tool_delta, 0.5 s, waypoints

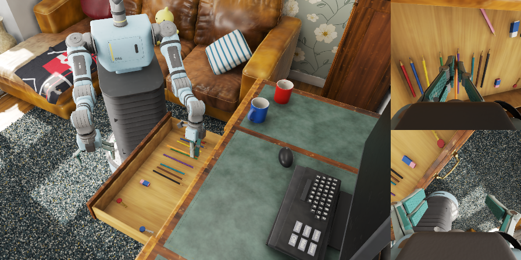R -406 983 788, 0 100 0, -96 0 -28, 120. L -11 1062 886, -5 97 -22, -48 -21 -85, 6. Camera 1139, 0 72 70, 100 0 0

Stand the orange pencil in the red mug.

R500500500500500500500 L542493392477523506494
